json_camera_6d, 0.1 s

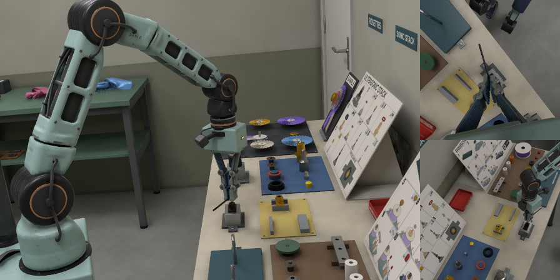R 52 136 1360, 10 95 30, -87 -6 48, 3. Base. Camera 646, -10 -94 -31
{"arm": {"position": [0.052, 0.136, 1.360], "rotation": [-0.477, 0.316, -0.820, -0.873, -0.062, 0.484], "gripper": 0.003}, "base": [0.000, 0.000, 0.000]}

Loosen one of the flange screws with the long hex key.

{"arm": {"position": [0.051, 0.136, 1.361], "rotation": [-0.840, 0.243, -0.485, -0.534, -0.210, 0.819], "gripper": 0.000}, "base": [0.000, 0.000, 0.000]}
